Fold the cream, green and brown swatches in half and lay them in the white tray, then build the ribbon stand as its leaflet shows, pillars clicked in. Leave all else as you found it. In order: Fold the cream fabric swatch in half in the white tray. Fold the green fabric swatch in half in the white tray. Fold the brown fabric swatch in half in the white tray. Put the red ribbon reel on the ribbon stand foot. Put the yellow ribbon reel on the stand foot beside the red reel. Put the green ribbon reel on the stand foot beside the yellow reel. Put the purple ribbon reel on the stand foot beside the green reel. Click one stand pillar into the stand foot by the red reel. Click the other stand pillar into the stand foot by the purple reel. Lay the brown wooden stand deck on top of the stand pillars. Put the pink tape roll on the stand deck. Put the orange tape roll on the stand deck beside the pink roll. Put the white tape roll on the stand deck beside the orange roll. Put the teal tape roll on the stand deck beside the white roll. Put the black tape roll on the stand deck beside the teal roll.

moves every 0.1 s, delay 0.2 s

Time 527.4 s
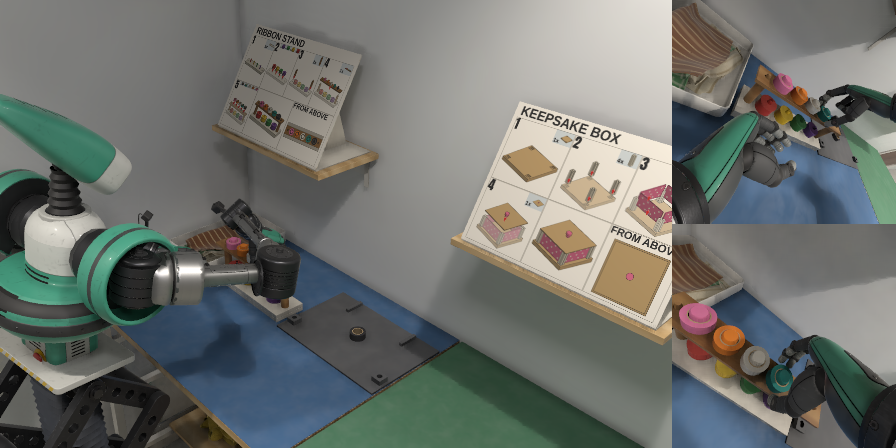C527 R455753684500600501569499573052t515513625i524581626m506580625r490540561l478540555e471700586 L409762685571524433439473425022t515472624i521434626m504434625r487434622l473432609e307756633

Rr500500502l500500503
Rr500500502
Rr500500502
Rr500500502
hold
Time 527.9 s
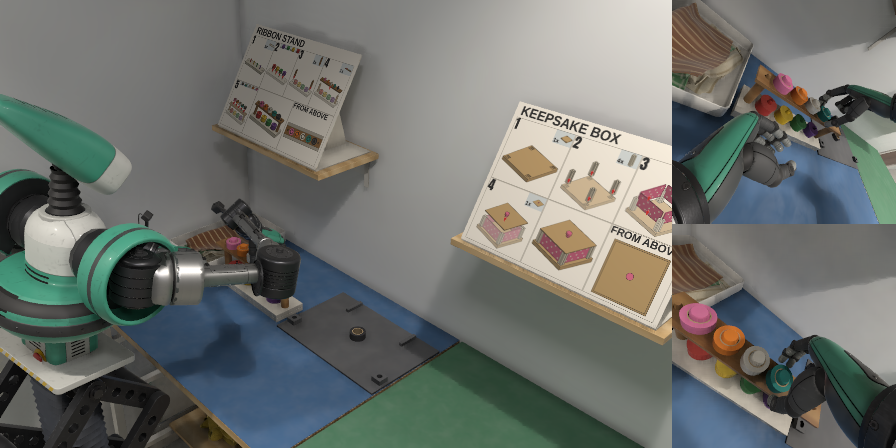C527 R455753684500600501569499573053t515513624i524581626m506580625r490540566l478539559e471700586 L409762685571524433439473425022t515472624i521434626m504434625r487434622l473432609e307756633

hold
R500489500t500499500i499502500m500502500
R502479499e503488499
R509474492499500500500
R518478483t500499500
R529486474
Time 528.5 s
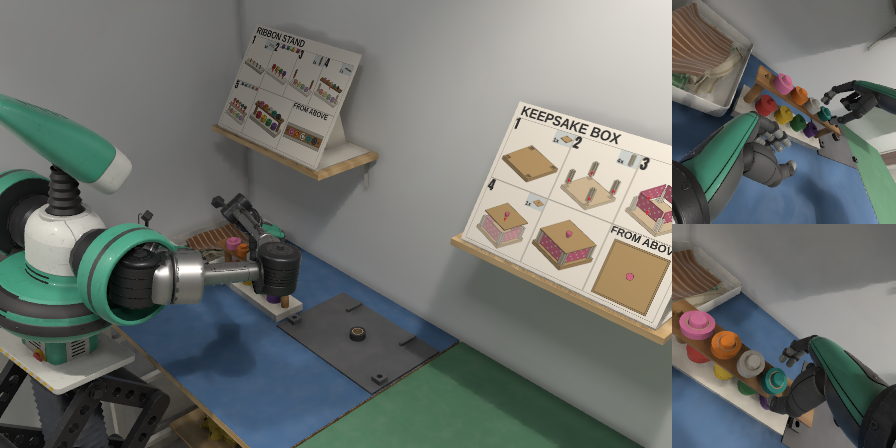C527 R457747683501600501569499573055t515512624i523582626m506582625r490540566l478539559e472696584 L409762685571524433439473425022t515472624i521434626m504434625r487434622l473432609e307756633

R536494468
R539499465e513495457
R539501465e511494456
R539505468
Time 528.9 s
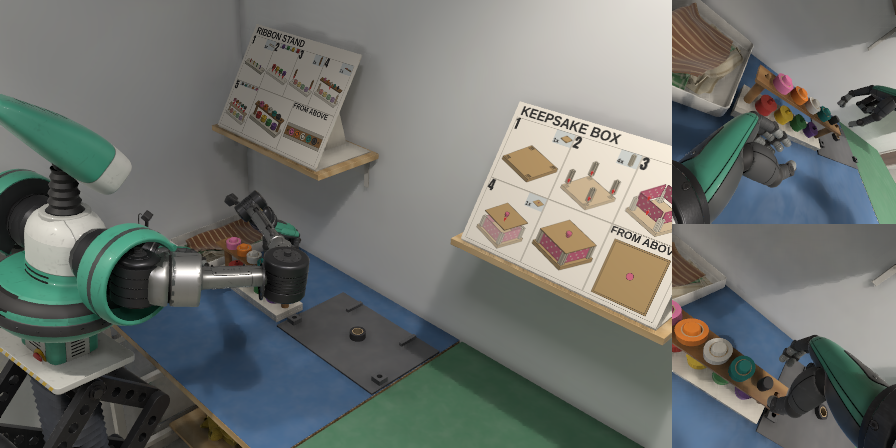C527 R470743671500600500569500573056t515512625i523582626m506582625r490540566l478539559e477694570 L409762685571524433439473425022t515472624i521434626m504434625r487434622l473432609e307756633

R539512470
R541516473500501500500
R541520475
R541521476500502499500
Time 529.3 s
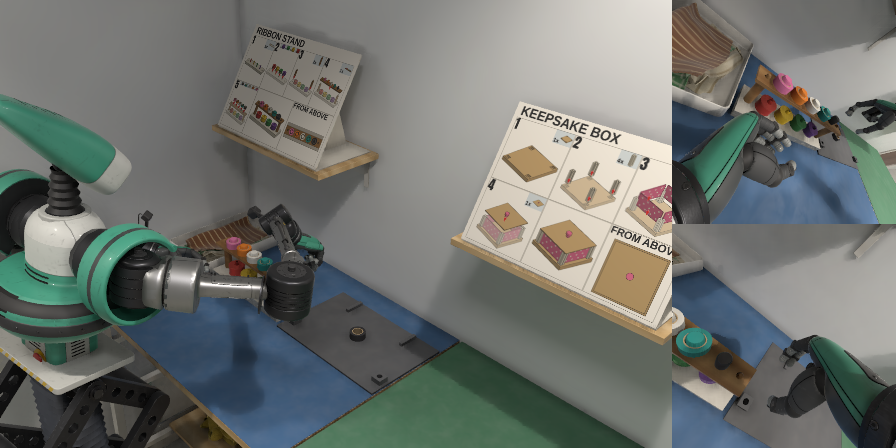C527 R486747659500600500569500572056t515511625i523582626m506582625r490540566l478539559e479694555 L409762685571524433439473425022t515472624i521434626m504434625r487434622l473432609e307756633

R541521476
R541521475e499499481
R541522476500501500500
R540524477
